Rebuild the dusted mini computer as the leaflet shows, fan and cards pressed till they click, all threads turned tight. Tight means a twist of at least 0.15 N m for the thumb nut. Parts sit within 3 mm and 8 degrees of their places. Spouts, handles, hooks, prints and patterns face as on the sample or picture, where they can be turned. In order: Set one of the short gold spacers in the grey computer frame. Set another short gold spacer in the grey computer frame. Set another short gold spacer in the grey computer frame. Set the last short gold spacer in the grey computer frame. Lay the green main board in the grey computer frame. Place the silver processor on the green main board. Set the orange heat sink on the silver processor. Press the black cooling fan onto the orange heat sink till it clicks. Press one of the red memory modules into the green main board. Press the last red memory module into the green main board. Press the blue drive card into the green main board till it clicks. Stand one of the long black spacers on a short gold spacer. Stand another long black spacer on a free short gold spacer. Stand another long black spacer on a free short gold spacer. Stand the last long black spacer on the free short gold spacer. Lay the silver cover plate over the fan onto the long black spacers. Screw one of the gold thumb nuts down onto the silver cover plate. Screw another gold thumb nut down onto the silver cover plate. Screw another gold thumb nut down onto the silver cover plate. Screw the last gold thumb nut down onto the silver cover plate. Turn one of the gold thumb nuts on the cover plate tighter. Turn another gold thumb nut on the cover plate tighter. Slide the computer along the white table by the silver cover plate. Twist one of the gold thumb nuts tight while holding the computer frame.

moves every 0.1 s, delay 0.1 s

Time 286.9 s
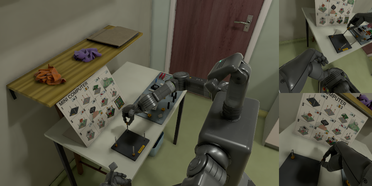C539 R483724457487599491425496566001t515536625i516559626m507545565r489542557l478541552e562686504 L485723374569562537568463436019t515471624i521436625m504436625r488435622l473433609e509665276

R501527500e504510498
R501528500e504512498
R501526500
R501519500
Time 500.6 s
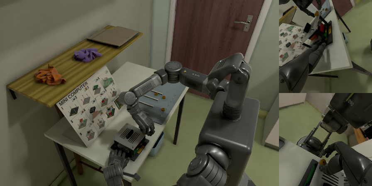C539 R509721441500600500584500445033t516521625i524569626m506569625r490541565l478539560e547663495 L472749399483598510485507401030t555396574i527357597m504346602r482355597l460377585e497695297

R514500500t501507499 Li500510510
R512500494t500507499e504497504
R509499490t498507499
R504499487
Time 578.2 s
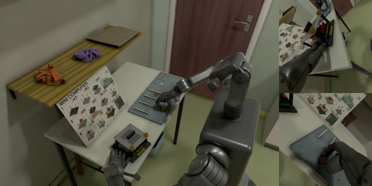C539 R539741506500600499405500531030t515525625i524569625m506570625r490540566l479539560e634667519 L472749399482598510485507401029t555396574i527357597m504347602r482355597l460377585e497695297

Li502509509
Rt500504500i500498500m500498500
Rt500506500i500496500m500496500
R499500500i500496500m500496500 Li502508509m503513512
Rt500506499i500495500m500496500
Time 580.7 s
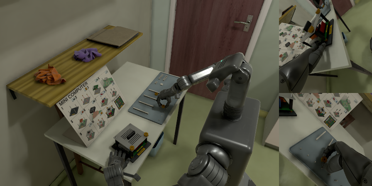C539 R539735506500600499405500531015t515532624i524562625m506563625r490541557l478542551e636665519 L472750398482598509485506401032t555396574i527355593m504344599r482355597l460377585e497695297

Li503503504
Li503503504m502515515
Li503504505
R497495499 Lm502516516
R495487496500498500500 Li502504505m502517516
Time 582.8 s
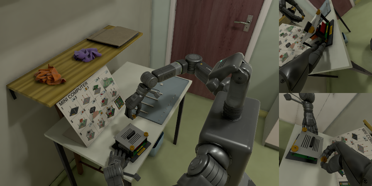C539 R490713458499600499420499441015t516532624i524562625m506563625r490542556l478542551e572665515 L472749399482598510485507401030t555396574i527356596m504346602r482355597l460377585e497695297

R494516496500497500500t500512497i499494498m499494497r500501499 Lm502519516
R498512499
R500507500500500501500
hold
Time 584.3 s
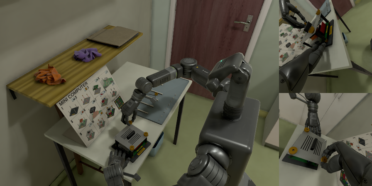C539 R487718455499600499423498437015t515532624i524562625m505562625r490543556l478542551e571668514 L472749399482598510485507401030t555396574i527356596m504346602r482355597l460377585e497695297

R499502502501499498500
R498504502503498497500
R499505501503498497500 Lm503518516
R499506501 Lm503519516
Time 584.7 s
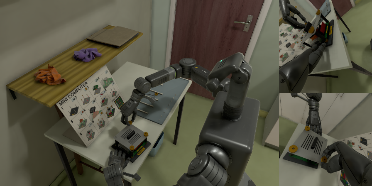C539 R487720456502600501424502435015t515532624i524562625m505562625r490543556l478542551e569668513 L472749399482598510485507401030t555396574i527356597m504347602r482355597l460377585e497695297

R500507501
R500506501
Lm503518515
hold
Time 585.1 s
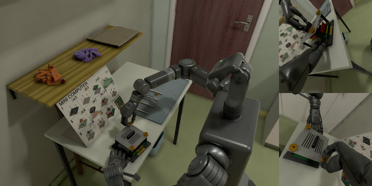C539 R487722456503600502424503435015t515532624i525562625m505563625r490543556l478542551e569669513 L472749399482598510485507401029t555396574i527356597m504347602r482355597l460377585e497695297

hold
R499500500499500501500t501506498i499497499m500497499 Li500507506m503519516
R499499499498500503500t500499500i500499500m500499500
R499498499i500501500m500501500
Rt500499500i500502500m500502500 Li501508507
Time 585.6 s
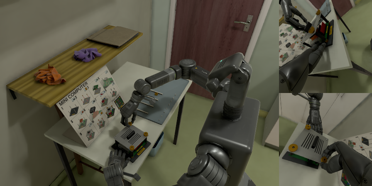C539 R487722456500600500424500435017t515530624i525562625m505563625r490543556l478542551e569670513 L472749399482598510485507401029t555396574i527357597m504347602r482355597l460377585e497695297

R496497498t500499500i500503500m500503500 Lm504519516
R495496495t500498500i500503500m500503500 Li501507507
R497497491t500496499i500504500m500504500r500499504l500499501e494495497 Li501505506m504519516
R500499488l500498505
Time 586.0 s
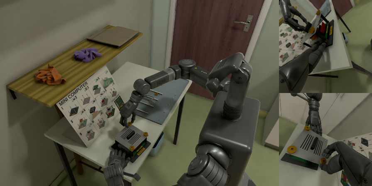C539 R486721454500600500424500435026t514525625i525566625m505566625r490543556l478542551e569669513 L472749399482598510485507401028t555396574i527358597m504348603r482355597l460377585e497695297

R499499487i499502500m501502500r500497504l500499504 Li500506507
R495499487t502503499r500499505l500499503
R490500490t501505499r500499505l500500502
R487500495r500500504 Li501505506m503518516
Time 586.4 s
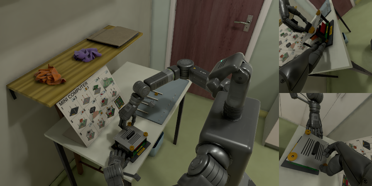C539 R484721449500600500424500435032t517522624i524568625m506569625r490540563l478540556e564668510 L472749399482598510485507401029t555396574i527357597m504348603r482355597l460377585e497695297

R486500501t499505500l501500502
R487500506t498505500r500500502
R490501512t495504500r500500501l501500502 Lm504517516
R494501515t493501500 Li501505505m504517516
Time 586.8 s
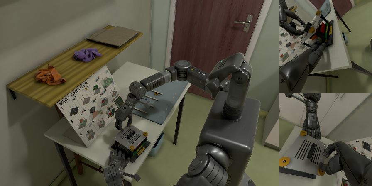C539 R480721449500600500424500435025t520528624i524568625m506569625r490540566l479540558e562669508 L472749398482598510485507401030t555396574i527356597m504347602r482355597l460377585e497695297

R500501516 Li500506506m504517516
R505501516t495495501l500499501 Li500505505m504516515
R510501513t495491502 Li500506506m504515515
R514501508t498488502 Lm504515515
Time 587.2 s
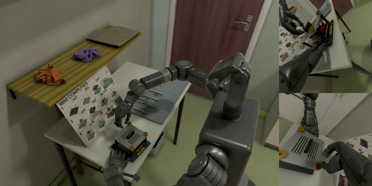C539 R479721454500600500424500435021t513533623i524568625m506569625r490540566l479539559e564669509 L472749398482598510485507401030t555396574i527356596m504346602r482355597l460377585e497695297

R515501501t501489502 Lm504517516
R514501496t503490501e507496505 Li500506507
R511502491t505493501
R507501489t507497501 Li501506507m504516514
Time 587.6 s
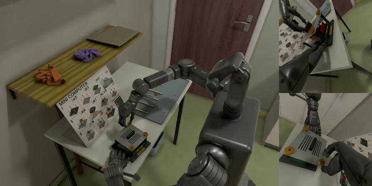C539 R485721454500600500424500435034t512520625i524568625m506569625r490540566l479539560e568668512 L472749399482598510485507401030t555396574i526356596m504346602r482355597l460377585e497695297

R500500488t504502500 Lm504517515
R495500488t502505499 Lm504516514
R490500491t500505499 Li501506506m504517515
R488500495t499506499
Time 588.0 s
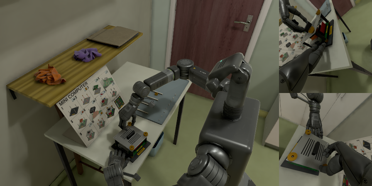C539 R485721449500600500424500435033t516521625i524568625m506569625r490540566l479539560e566668511 L472749399482598510485507401030t555396574i527356597m504346602r482355597l460377585e497695297

R487500501t498505500
R487500506 Li501506507
R489499512t495503500
R493500515t494500500
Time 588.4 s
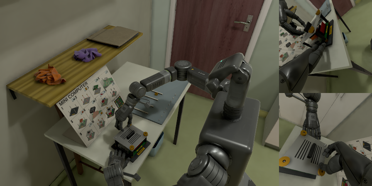C539 R479721450500600500424500435025t518529624i524568625m506569625r490540566l479539560e562669508 L472749398482598510485507401030t555396574i527356596m504346602r482355597l460377585e497695297

R500500515t495498500 Li501507507
R506501515t496495500
R510501512t496492501
R513500507t499490501
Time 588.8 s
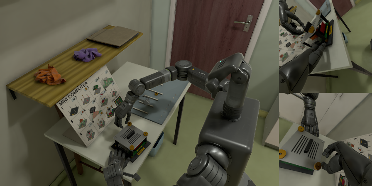C539 R479721455500600500424500435022t512532623i524568625m506569625r490540566l479539560e564669510 L472749399482598510485507401030t555396574i527356596m504346602r482355597l460377585e497695297

R515501501t501491502
R514501497t504492502e508496505 Li501507507
R510501496t505494501
Rt506498500 Lm504517515
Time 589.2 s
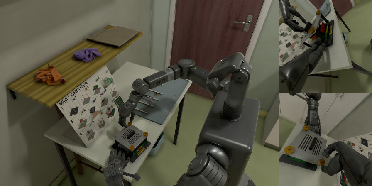C539 R485721455500600500424500435032t511521625i524568625m506569625r490540566l479539560e568669512 L472749399482598510485507401030t555396574i527357597m504347602r482355597l460377585e497695297

Rt503502500
Rt501504500
Rt500504500
R501500495
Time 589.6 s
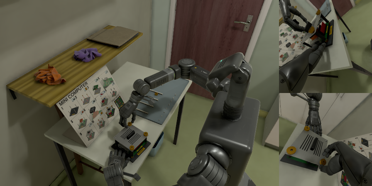C539 R485721454500600500424500435031t515522625i524568625m506569625r490540566l479539560e568668512 L472749399482598510485507401029t555396574i527357597m504347602r482355597l460377585e497695297

R502500490t500503499
R499500487t501504499 Li501507507
R494499487t501505499
R489499491t500505499
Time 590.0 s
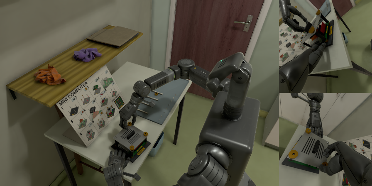C539 R485721450500600500424500435031t516523624i524568625m506569625r490540566l479539560e566669511 L472749399482598510485507401029t555396574i527357597m504347602r482355597l460377585e497695297

R487500495t499505499 Li501507507
R486500501 Lm504516514
R487500506t497504500
R490500512t496502500 Li501507508
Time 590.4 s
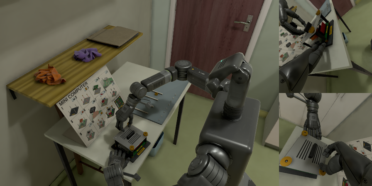C539 R480721449500600500424500435025t518529624i524568625m506569625r490540566l479539560e562669508 L472749399482598510485507401029t555396574i527357597m504347602r482355597l460377585e497695297

R495501514t495499500
R501501514 Li500507508m504516514
R505501514t497494501
R510500512t497491502 Li501506507m504515514
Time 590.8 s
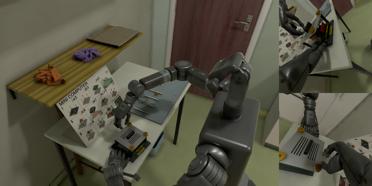C539 R479721453500600500424500435021t514533622i524568625m506569625r490540566l479539560e563669509 L472749399482598510485507401030t555396574i527356597m504347602r482355597l460377585e497695297

R514500507t499490502 Lm504516515
R515501500t501490502 Li501506506
R514501495t503492501e507497505 Li500507507m504516515
R510501491t505495501e502496502
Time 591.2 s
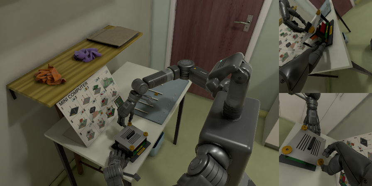C539 R484721455500600500424500435031t510523624i524568625m506569625r490540566l479539560e567669512 L472749399482598510485507401030t555396574i527356597m505346602r482355597l460377585e497695297

R505500488t506499500
R499499487t502503500 Li501507507
R495500488t501505499
R490500492
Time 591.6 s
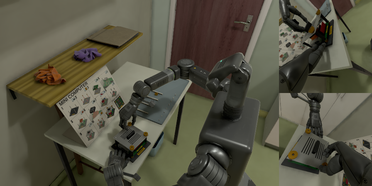C539 R485721450500600500424500435033t516520625i524568625m506569625r490540566l479539560e567668512 L472749399482598510485507401030t555396574i527356596m505346602r482355597l460377585e497695297

R487500495t499506499
R487500501
R487500506t497504500
R490500512t495503500 Li500508508
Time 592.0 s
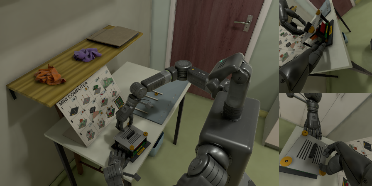C539 R481721448500600500424500435028t519526624i524568625m506569625r490540566l479539560e562669509 L472749398482598510485507401030t555396574i527356596m504346602r482355597l460377585e497695297

R494500515t494500500
R500500516t494498500
R505501515t495495501
R510501516t496492501 Lm504517515
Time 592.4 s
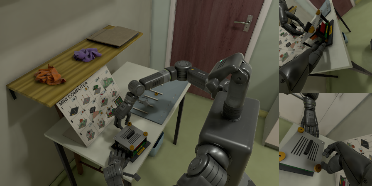C539 R479721453500600500424500435021t514533623i524568625m506569625r490540566l479539560e562669509 L472749399482598510485507401030t555396574i527356596m505346602r482355597l460377585e497695297

R514500514t499491501
R517500505t501492501
R517499496t503498500e511496507 Li500508508
R511500495t503501500e506496504 Li500508508
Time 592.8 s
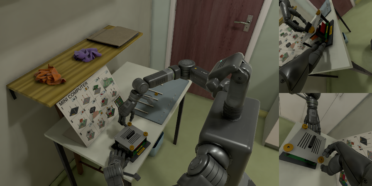C539 R485721457500600500424500435030t512523624i524568625m506569625r490540566l479539560e568670512 L472749399482598510485507401029t555396574i527357597m504347602r482355597l460377585e497695297

hold
Li501508509
Lm504516514
R499500500500498500500
R498501500500487500500 Li500507508m503515514
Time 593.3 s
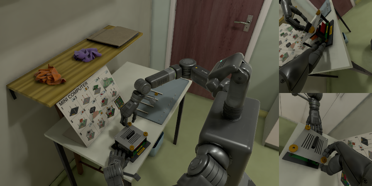C539 R487721456500600500424500435029t514525624i524568625m506569625r490540566l479539560e570669513 L472749399482598510485507401029t555396574i527357597m505347602r482355597l460377585e497695297

R498502501500474500500 Li501507507
R498502501500462500500 Li500509509
R499501500500454500500 Li500510510
R499500500500450500500 Li501508508
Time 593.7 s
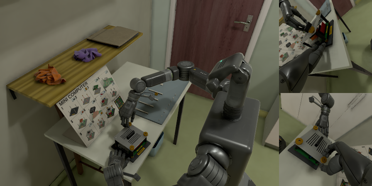C539 R486722456500600500451500413029t514525624i524568625m506569625r490540566l479539560e565672510 L472749399482598510485507401030t555396574i527356597m504347602r482355597l460377585e497695297

R499500500500448500500 Li501508507m504515514
R499500500500446500500 Li501507507
R500500500500448500500t501502500i500499500m500499500
R500499500501455500500t501504500i500496500m500496500e468489463
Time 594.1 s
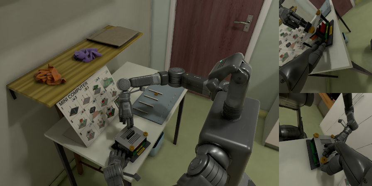C539 R486722456500600499534499406029t514525624i524568625m506569625r490540566l479539560e546674493 L472749399482598510485507401030t555396574i527356596m504347602r482355597l460377585e497695297

R500499500501465500500t500504500
R501500501501478500500t500504500i500496500m500496500
R501501501501490500500t500499500i500496500m500496500
R500500502501496500500i500496500m500496500
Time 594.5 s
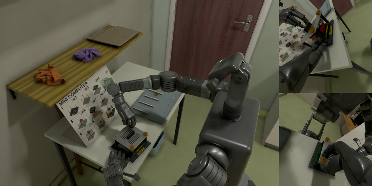C539 R486722455500600500571500429022t515527624i524564625m506564625r490540566l479539560e540671484 L472749398482598510485507401030t555396574i527356596m504346602r482355597l460377585e497695297

Ri500496500m500496500 Li500508508
R500500501500502500500i501500500m500496500
R500500501500504500500t501508499i499496499m500497499r500500499l500500499
R500500501500512500500t501518495i498492497m499494496r500500497l501500498
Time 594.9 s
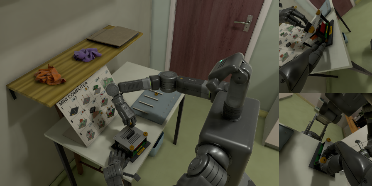C539 R486722455500600500571500430020t515526624i524561625m507561625r490540566l479539560e540671484 L472749398482598510485507401030t555396574i527356596m504346602r482355597l460377585e497695297

R500500501500522500500t502526491i498488495m499490494l501500497
R500500501500534500500t502522493i498490497m499491496r500500497e522505529 Li501508508
R500499501500544501500t502516495i499492497m500492497r500500497l501500497
R500499501500549501500r500500497
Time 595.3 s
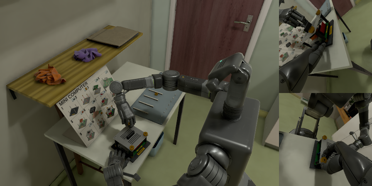C539 R486722456500600501539501408015t514530624i524560625m506561624r490540562l479539557e548673496 L472749399482598510485507401030t555396574i527356596m504347602r482355597l460377585e497695297

R500500501499550500500t503518494i498490497m500490496r500500497l500500498e538504535 Lm503516514
R500500501499551500500t503521493i498490497m499489496r500500497l500500498
R500500501500550500500t504524492i498489496m499488495l500501498 Li501508508
R500500501500547500500r500501498l500501498
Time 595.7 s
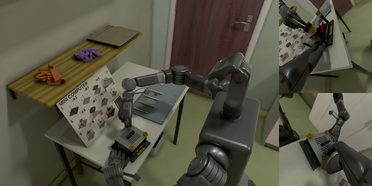C539 R486722456500600501476501403015t514530624i524560625m506561625r490540559l479539554e560674506 L472749399482598510485507401029t555396574i527357597m504347602r482355597l460377585e497695297

R500500501500543501500t505523492e521486515
R500499501500539501500i497489496l500501499 Li501508508
R500499501499535500500t506520493i497490496m500489495r499501499l500501499
R499499500499526500500t506517495i498491497m500490496 Lm504515514
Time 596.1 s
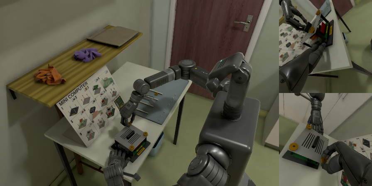C539 R486722456500600500419500442014t512531624i524559625m506561625r491541557l479540552e570669513 L472749399482598510485507401029t555396574i527357597m504347602r482355597l460377585e497695297

R499499500500514500500t506515495i498492497m500491496l500501499
Rt506516495i498491497r500501499
Rt507519494i497490497m500490496 Lm504514514
Rt507522493i497489496m500488495r500502499
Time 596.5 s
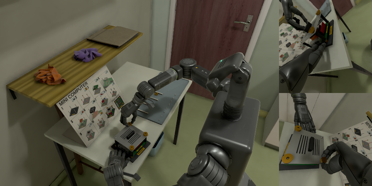C539 R486722456500600500410500457014t512531624i524559625m506561625r490542556l478541551e570669513 L472749399482598510485507401029t555396574i527357597m504347602r482355597l460377585e497695297

R500499501500505500500t507523492i497488496
R500500501500515500500i498488495 Lm504515514
R500500501500526500500
R500500500500535499500
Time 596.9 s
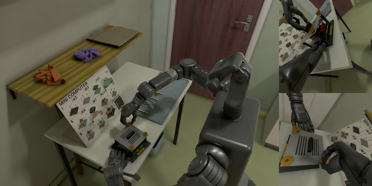C539 R486722456500600500404500471014t513531624i524559625m506560625r490543556l478542551e569669513 L472749399482598510485507401029t555396574i527357597m504347602r482355597l460377585e497695297

R500500500500538500500e485502491
R499499501500533500500t508521493i497490496m499489495 Li501507508m504515513
R499499501500524500500t510523491i497489496m499488494
R499499501500512500500 Lm504514512
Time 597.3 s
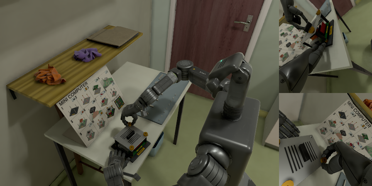C539 R486722456500600500401500515014t512531624i524558625m506560625r490543556l478542551e565670510 L472749399482598510485507401030t555396574i527357597m504347602r482355597l460377585e497695297

Lm504514513
Li501507508
R500499501
Rt505513496i498494498m500493497 Li502507507
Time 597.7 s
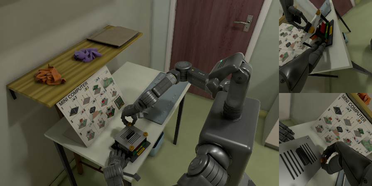C539 R486722456500600500403500525014t514531624i524559625m506560625r490543556l478542551e563671509 L472749399482598510485507401030t555396574i526356596m504346601r482355597l460377585e497695297

Rt500501500i500499500m500499500 Li502508508m504515514
R500499501500499500500t500499500i500501500m500501500
R500500501500497500500t500499500i500502500m500501500 Li502507508
R500500501500493500500t501499500i500502500m500502500 Li502508508
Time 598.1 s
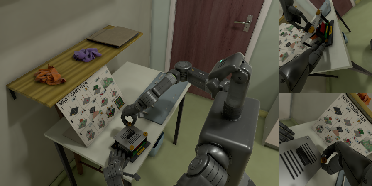C539 R486722456500600500403500524017t513529624i524560625m506562625r490543556l478542551e563671509 L472749399482598509485507401030t555396574i527356596m504346601r482355597l460377585e497695297

R501500501500485499500t501498500i500502500m500502500
R501500500500474499500t501495500i500507500m500506500r500499502l500499501 Li502509509
R501500500499463500500t501496500i500507500r500498506l501498505e515492510 Li502509508m504515515
R500500500499457500500t501499500r500499504l500499504e512486509
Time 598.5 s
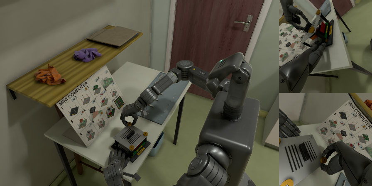C539 R486722456501600501400501502023t514526624i524563625m506565625r490543556l478541551e567670511 L472749399482598509485507401030t555396574i527356596m504346601r482355597l460377585e497695297

R499499501499459500500m501501500r500497504l500499503
R499499501500462500500i499500500r500498504l500500502 Li502508508m504515514
R499499501500462501500 Lm504514513
R500500500499461500500l501500502e491506494
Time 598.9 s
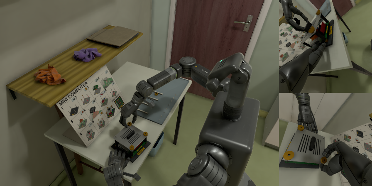C539 R486722456501600501420501439029t514525624i524569625m506568625r490539563l478540556e569667513 L472749399482598510485507401030t555396574i527357596m504346602r482355597l460377585e497695297

R500500500500460500500r500500502
R500500500500455500500l500500502 Li501508509m504515514
R500500500500452500500r500501501l500500502
R499500500500452500500r500501501e466503472 Li501509510
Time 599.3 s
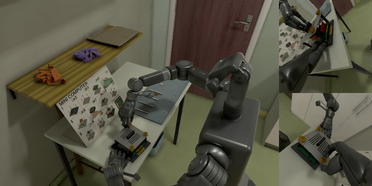C539 R486722456500600501463501407028t515525624i523568625m507568625r490539565l479540558e563670509 L472749399482598510485507401030t555396574i527357596m505346602r482355597l460377585e497695297

R499500500500451500500 Li501509509m504515513
R500499500500451500500
R500500500500453500500t500503500i500497500m500496500
R500500501501461500500t500504500i500495500m500495500e473492468
